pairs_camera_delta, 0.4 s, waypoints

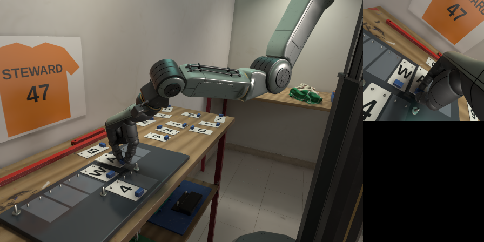R -162 98 692, -5 94 34, -87 -21 44, 0, tips 19 41 148, 22 67 150, 8 55 76, -14 48 73. Base. Camera 381, 6 -94 -33

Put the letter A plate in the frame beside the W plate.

position x=-1 y=+14 z=+5 rotation rx=+0.0 ry=+0.3 rz=+0.0 grip=-1 thumb thumb_x=+2 thumb_y=+13 thumb_z=-4 index index_x=+2 index_y=-14 index_z=-5 middle middle_x=+0 middle_y=+0 middle_z=+0 ring ring_x=+0 ring_y=+1 ring_z=-1 | base forward=+0 left=+0 turn_left=+0.0
